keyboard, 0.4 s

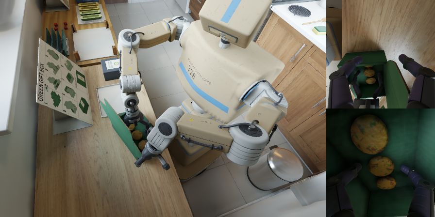R -74 840 416, 9 97 -23, 93 0 36, 83, tips 0 -49 146, 0 51 146. L -8 737 256, -17 98 5, -77 -10 -63, 76, tips 0 47 146, 0 -46 147. Base. Camera 1608, 6 82 57, 100 -7 0

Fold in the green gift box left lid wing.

R> x37 thumb 0 15 -2 index 0 -29 -1 L> d24 f2 w36
